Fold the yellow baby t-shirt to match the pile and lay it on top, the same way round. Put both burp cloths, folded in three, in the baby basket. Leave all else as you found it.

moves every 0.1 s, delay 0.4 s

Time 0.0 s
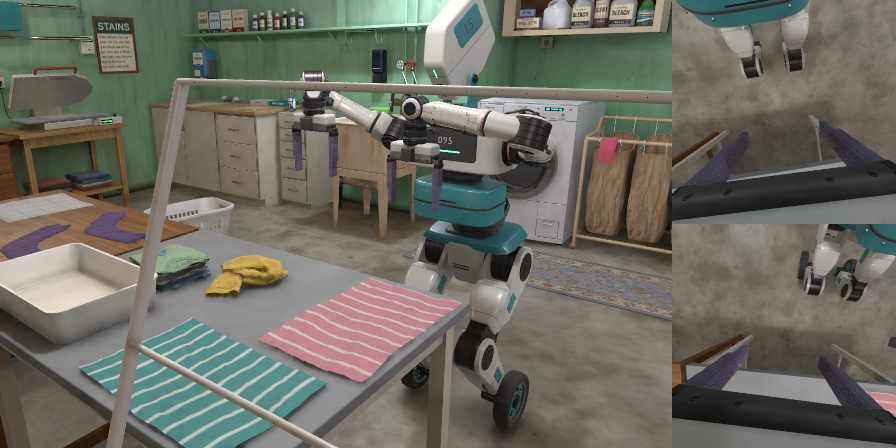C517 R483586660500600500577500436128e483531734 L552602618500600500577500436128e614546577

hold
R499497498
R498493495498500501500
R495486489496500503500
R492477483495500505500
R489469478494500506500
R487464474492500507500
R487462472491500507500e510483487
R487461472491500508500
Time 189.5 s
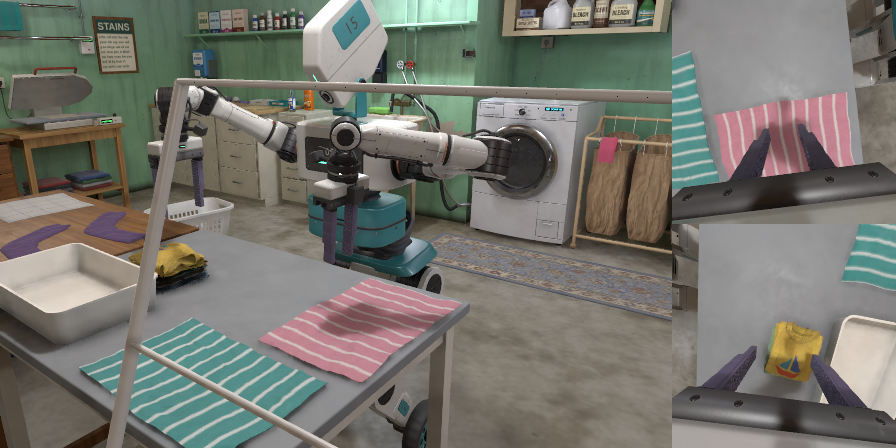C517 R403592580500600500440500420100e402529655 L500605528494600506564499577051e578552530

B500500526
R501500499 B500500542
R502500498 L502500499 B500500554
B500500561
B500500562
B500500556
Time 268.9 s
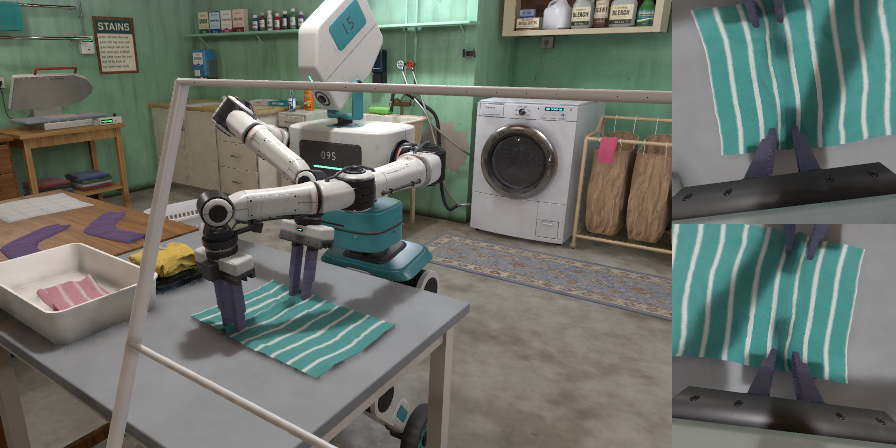C517 R476636546487598484423500564028e434537600 L445636509506599508577500436028e508569536

hold
R500505500500499500492 L501505500501500499492
hold
R499504501
hold
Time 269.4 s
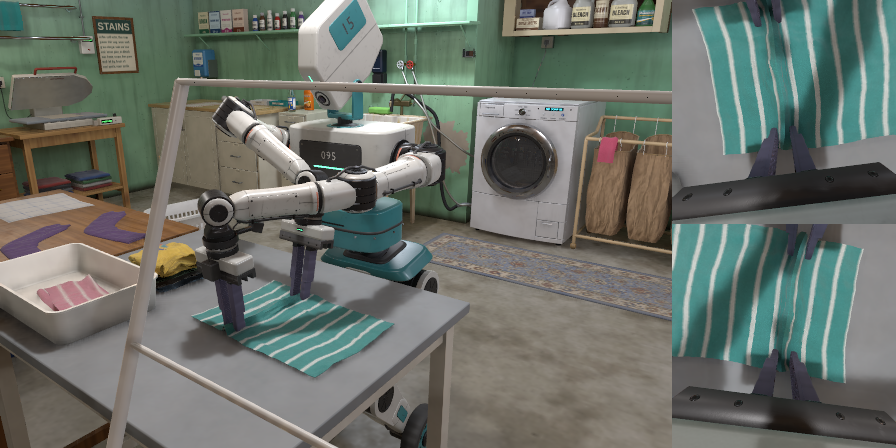C517 R476636546487598484423500564021e434537600 L445636509506600508577500436021e509569536

R499504501501500500495 L501505500500500500495
hold
hold
hold
R500504500500501500495 L501505500501500499495
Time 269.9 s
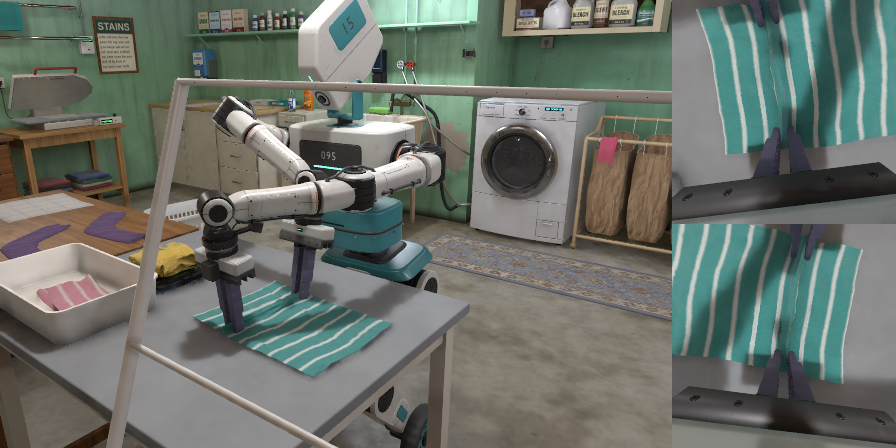C517 R476636546487598484423500564007e434537600 L445636509506599508577500436007e509569536

hold
L500506500
hold
hold
hold
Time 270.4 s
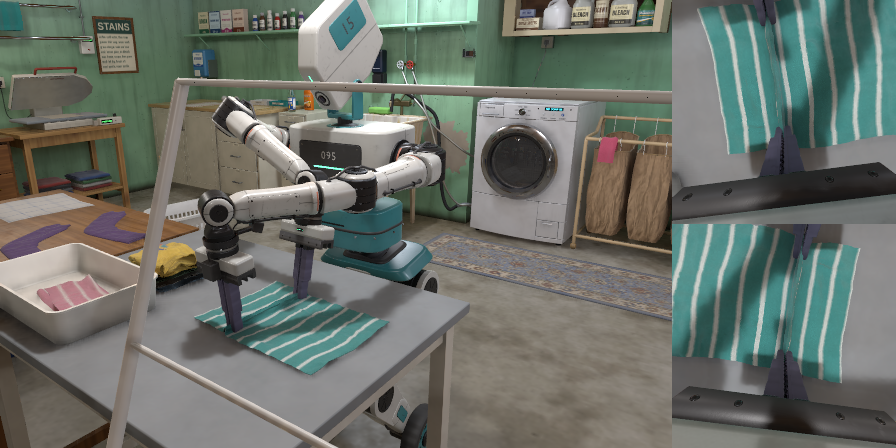C517 R477636546487598484423500564003e434537600 L445636509506599508577501436003e509569536

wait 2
R499501501501499500500 L501501500500500499500
R500497501 L502497499499499499500
R500492501500499500500 L503493499
R501489501500498500500 L503489499500499500500
R501488501500498500500 L503487499501498500500
R501488501500498500500 L504488499500497500500
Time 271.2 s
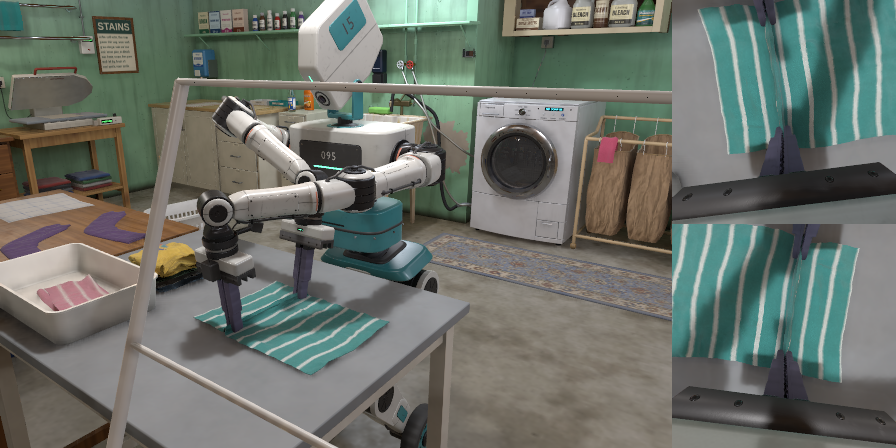C517 R476636546487598484423500564003e434537601 L446636509507599508577500436003e509569536

R501487502500498500500 L504487499500497500500
R501486502500497500500 L504486499501498500500
R501485502501496500500 L505485499501497500500
R500485503501496500500 L507485498500495500500
R500483503501494501500 L509483497501493500500
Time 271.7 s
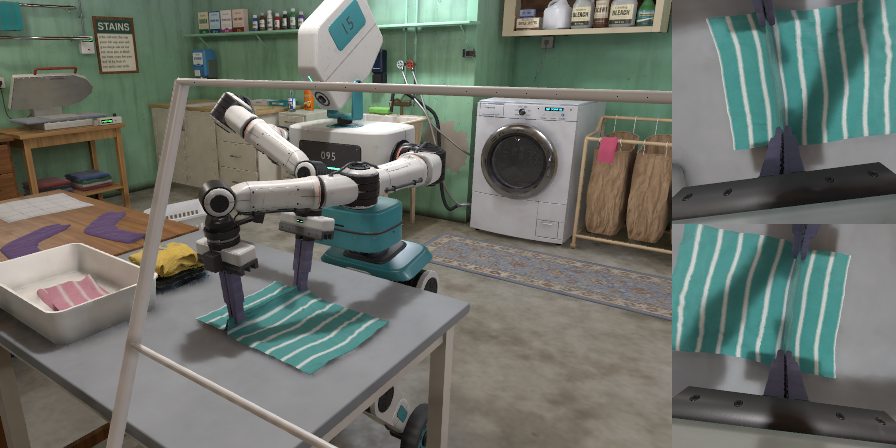C517 R477629546487598484421500561003e433533603 L448630508507599508579499439003e512566534

R500481504501492501500 L511481497502492501500
R499480505502491501500 L512480497502491501500
R498480505502490501500 L512479497502491501500
R497480505502490502500 L512479498502490501500
R496480506502490502500 L512480498502490502500
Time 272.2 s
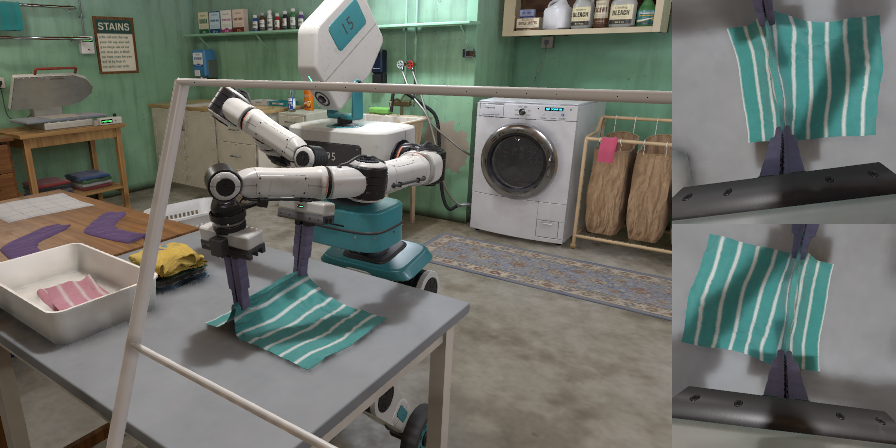C517 R477620548488598484415498553003e431529606 L451621507505599510585501447002e517561531

R496479506502490502500 L512479499502490503500
R494478507502489503500 L512478500502489503500
R494478507502488504500 L513478501502488503500
R494479507502488504500 L513478502502488503500
R493478506502488505500 L513478502502488505500
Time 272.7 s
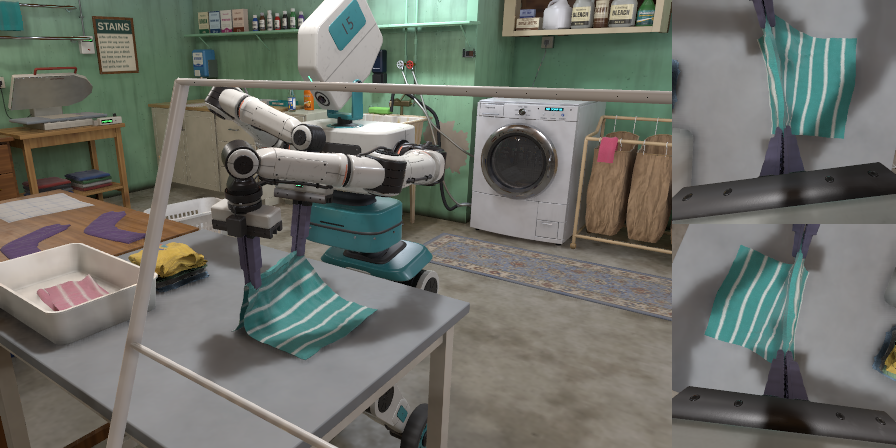C517 R475609551488598485407495536003e428526610 L458609506500599514593505463002e527557526

R492478506502487506500 L513478502502487506500
R491478504502487506500 L513478501502487506500
R491477502501488506500 L513478501501487506500
R489478501501488508500 L511477501501487507500
R488478501500487509500 L510477501501487508500
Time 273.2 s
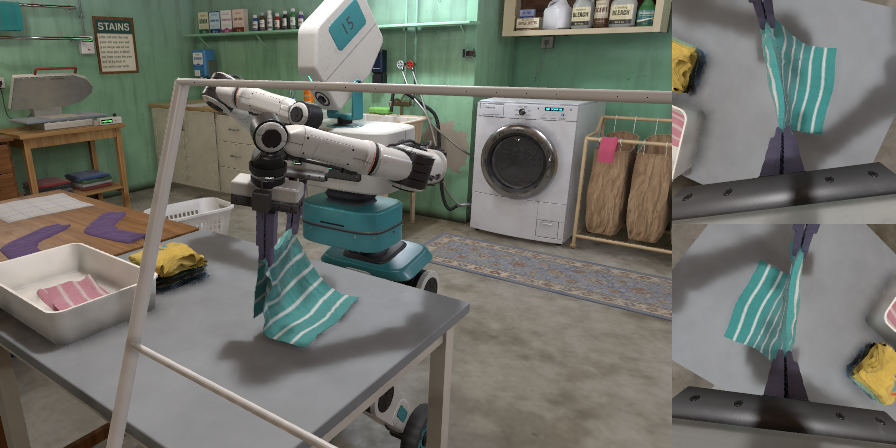C517 R472596554484597484402486513003e426521615 L465596507488598515598514486002e541554522

R486478500500486509500 L509478502500487509500
R485477500499486510500 L508478503499487510500
R484477499498487511500e501487513 L507477504499487510500
R484478500498487512500 L506478505499487511500
R484479499498487511500 L505478506498487511500
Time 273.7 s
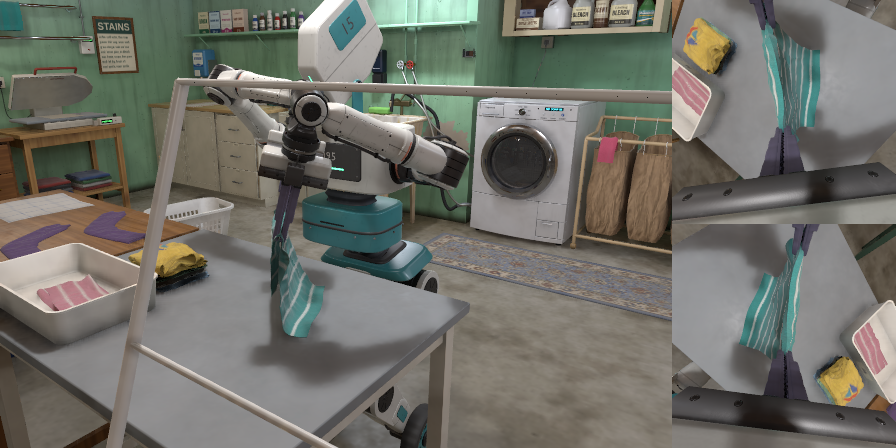C517 R466584555475595480405472488003e426517619 L472584507471595511595528512002e557553520

R484479498497488510500 L504479505497488510500
R483479498496488510500 L502479505497488509500
R483479498496488509500 L501479506497488509500
R482479497496489509500 L499479506496489509500
R480479496496490509500 L497479506495489508500
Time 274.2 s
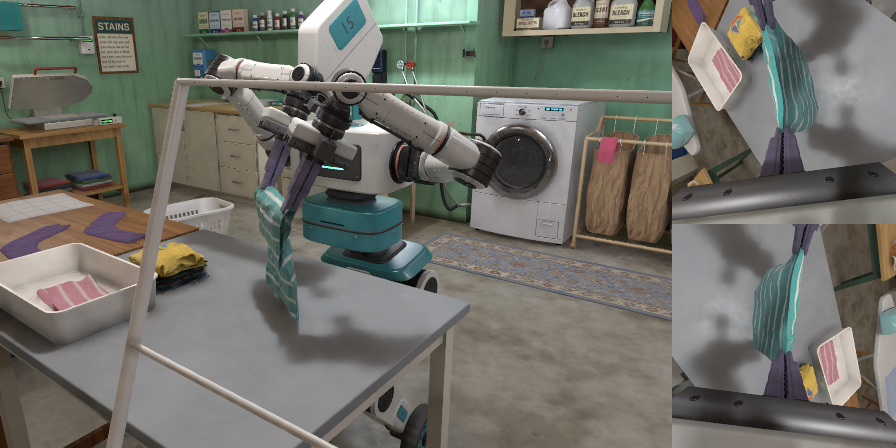C517 R457571555462587468419453466003e425511626 L475571510451587497582547533002e572553522

R479480496496490508500 L495480506495489508500
R479481496495489507500 L494481506495490508500
R479482495495489507500 L493482506496490507500e499488503
R479483495495490507500 L492482507496490506500
R479484495495491506500 L491484507495490505500
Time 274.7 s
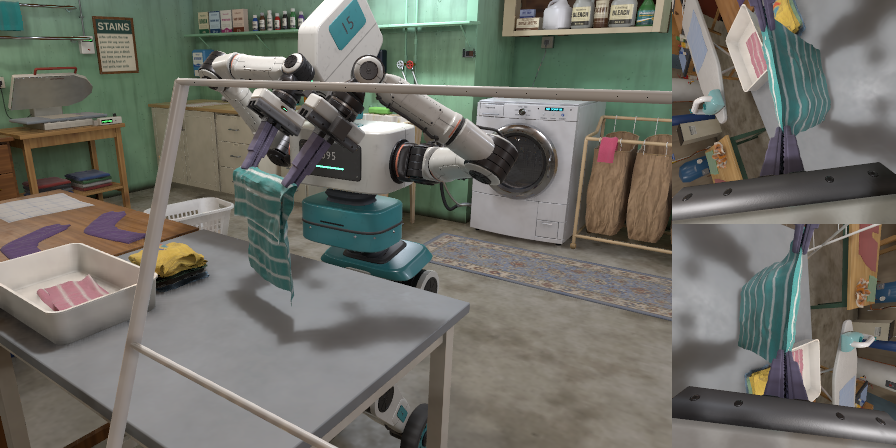C517 R447559553457577453437437455003e418510635 L475560513440577478564563545002e577550524

R479485495496491505500 L491486506495491505500
R478486495496491504500 L490486506496491504500
R478487495496491504500 L488487506496491504500
R477488495496492504500 L486488507496491503500
R477488495496492503500 L486488507496492503500
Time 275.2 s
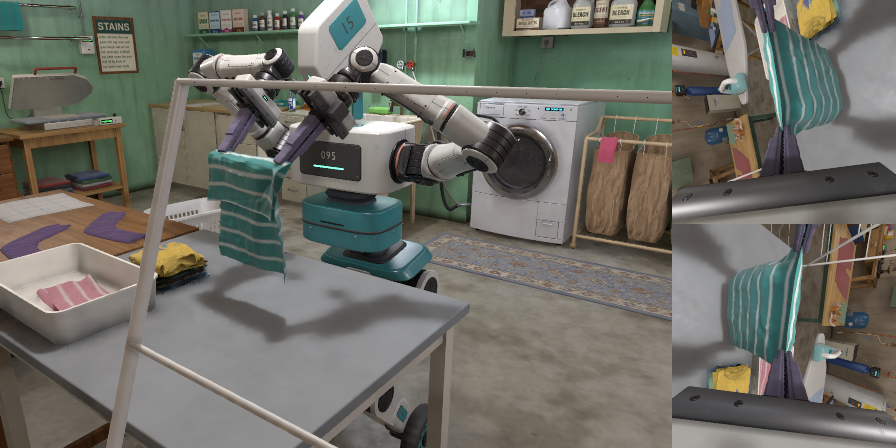C517 R435550550459566437455426451003e408513645 L470550517437566459546574549002e573543525

R476488495497492502500 L485488506497492503500
R477490495497493502500 L485490505497493503500
R486494497 L491495503498496502500
R496498499499499501500 L498499501
hold
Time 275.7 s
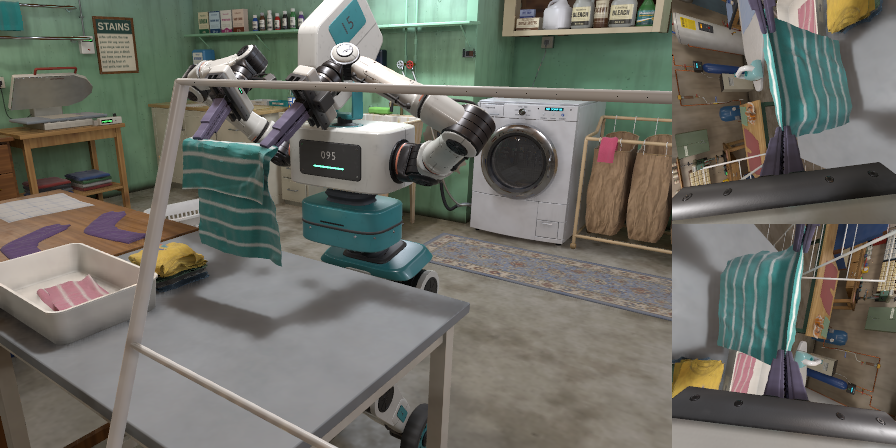C517 R422543547467559427468420450003e398521654 L463543521441559444533580550002e561534527

hold
hold
hold
hold
hold
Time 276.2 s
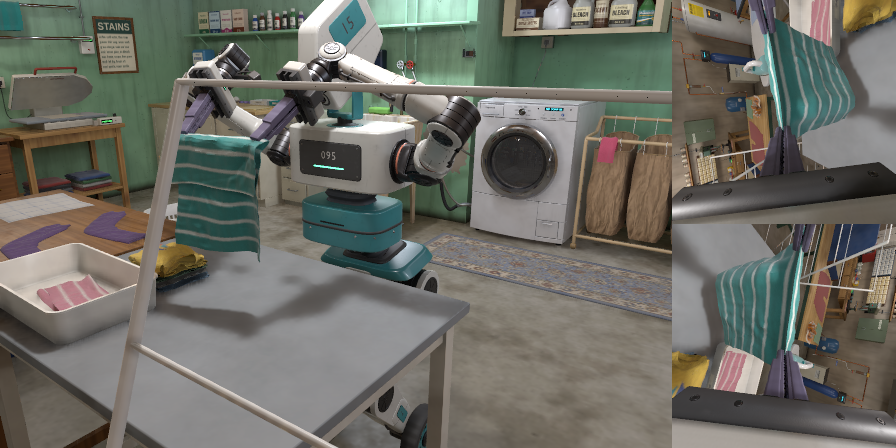C517 R418540546470557423472418450003e396523656 L460541522443556440528582550002e558532527

hold
hold
hold
hold
hold
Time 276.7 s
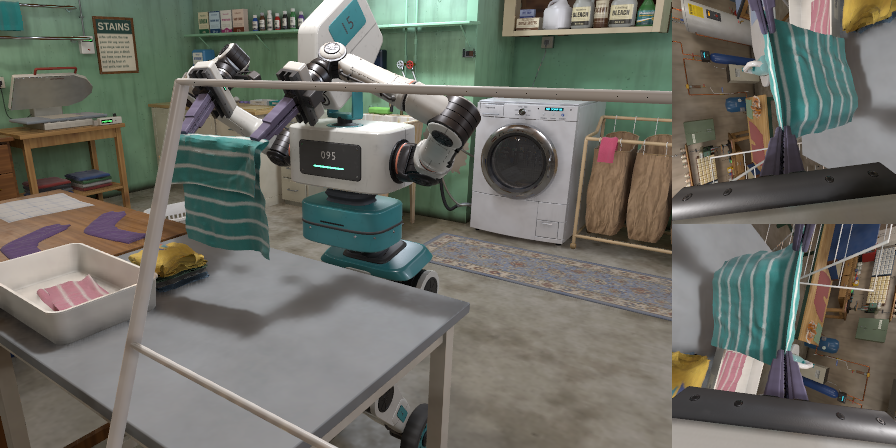C517 R418540546470557423472418450003e396523656 L460541522443556440528582550002e558533527

hold
hold
hold
hold
hold
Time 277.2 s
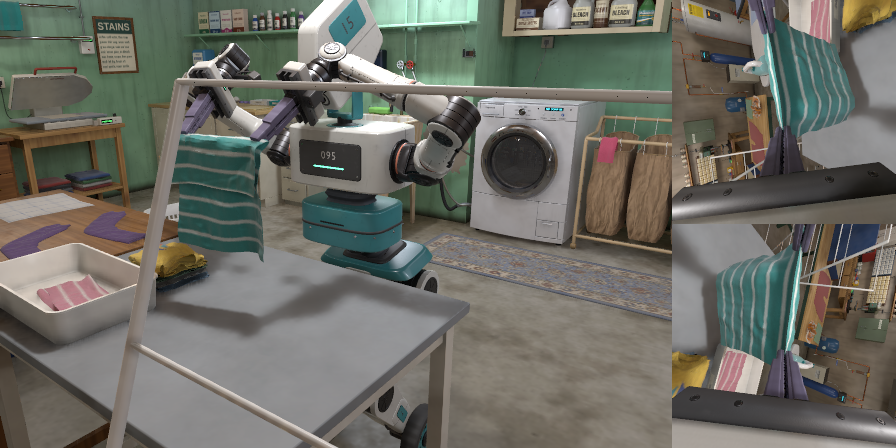C517 R418540546470557423472418450003e396523656 L460541522443556440528582550002e558533527

hold
hold
hold
hold
hold
